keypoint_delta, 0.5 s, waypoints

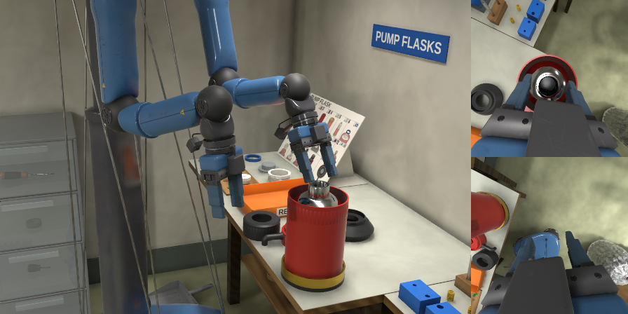R -8 471 1030, 14 99 -10, -57 0 -82, 60. L 215 460 1204, 28 87 -41, -83 0 -56, 66. Base. Camera 735, 1 33 94, 100 -2 0

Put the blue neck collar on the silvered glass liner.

R500500500 L571429618542504508505505559 B500500500
